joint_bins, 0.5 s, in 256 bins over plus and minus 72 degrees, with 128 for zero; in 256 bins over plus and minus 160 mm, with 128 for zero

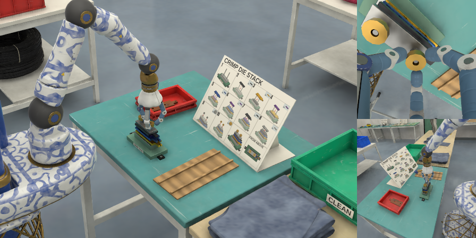R joints -6 23 -12 119 7 39 69, 452 -28 125, 1 -1 -100, 19 -98 1, 30, tips 0 -23 145, 19 11 145, -21 13 146. Torso joints 548. Base. Camera -522 -1468 1279, 51 66 -55, 80 -60 1

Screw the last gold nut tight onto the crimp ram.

150 128 153 128 113 128 28 61 128 127 128 129 128 128 128 128 128 128 128 128 128
